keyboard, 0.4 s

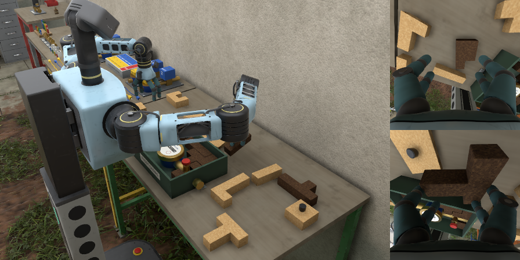R 105 747 1153, -29 96 4, 64 23 -74, 108, tips 19 -61 131, 19 63 130, -19 42 135, -19 -39 134. L -235 700 1434, 0 100 -1, 84 0 -54, 84, tips 19 50 131, 19 -50 131, -19 -50 131, -19 50 131. Base. Camera 1660, -2 53 85, 100 3 0

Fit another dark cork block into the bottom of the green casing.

R> a41 r18 w14 i10 q40 l13 x14 thumb 0 2 0 index 0 -4 1 middle 0 -3 0 ring 0 3 0
